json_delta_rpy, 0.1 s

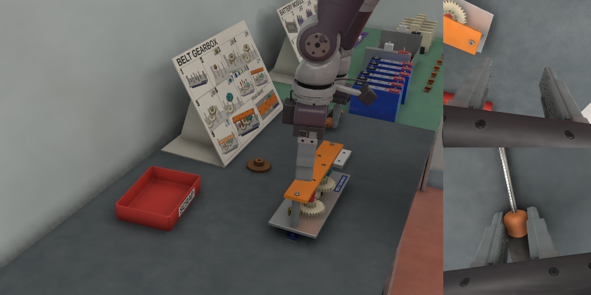R 469 -374 867, 1 -1 -100, 100 -3 1, 27. L 349 259 1078, 0 0 -100, -24 97 0, 60. Base. Camera 127 1055 1541, 38 -79 -47, -90 -45 2

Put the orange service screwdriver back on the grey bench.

{"right": {"position": {"x": -0.3, "y": -0.3, "z": 0.0}, "grip": 0.71}, "left": {"position": {"x": 0.2, "y": 0.1, "z": 0.3}, "grip": 0.45}}
